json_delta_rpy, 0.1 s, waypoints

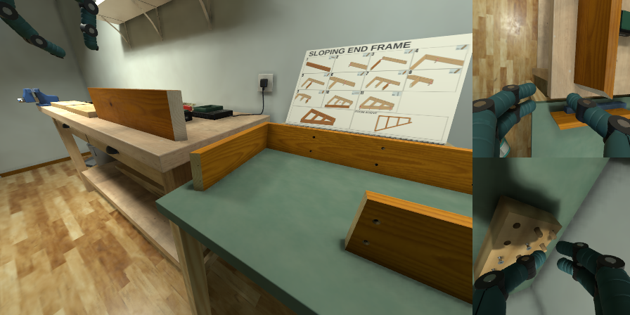R 569 -708 87, 31 -61 -73, 89 -9 45, 12, tips 0 -15 145, 12 14 146, -12 14 146. L 522 279 298, 36 1 -93, 78 -56 29, 36, tips 0 27 146, 12 -26 146, -12 -26 147. Base. Head 0 25. Camera 199 0 234, 91 0 -42, 0 -100 0

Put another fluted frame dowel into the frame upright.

{"right": {"position": {"x": -1.0, "y": 0.0, "z": -13.0}, "rotation": {"roll": -0.1, "pitch": -0.6, "yaw": -0.9}, "grip": 0.08, "thumb": {"thumb_x": 0.0, "thumb_y": 2.0, "thumb_z": 0.0}, "index": {"index_x": 0.0, "index_y": -0.8, "index_z": 0.1}, "middle": {"middle_x": 0.0, "middle_y": -2.0, "middle_z": 0.0}}, "left": {"position": {"x": -0.5, "y": 0.1, "z": 0.5}, "rotation": {"roll": -0.3, "pitch": -0.2, "yaw": -0.7}, "grip": 0.28, "thumb": {"thumb_x": 0.0, "thumb_y": -0.3, "thumb_z": -0.1}, "index": {"index_x": 0.0, "index_y": -0.7, "index_z": 0.0}, "middle": {"middle_x": 0.0, "middle_y": -0.5, "middle_z": -0.3}}, "base": {"forward": 0.1, "left": -0.2, "turn_left": 0.0}, "head": {"pan": -0.1, "tilt": -0.3}}
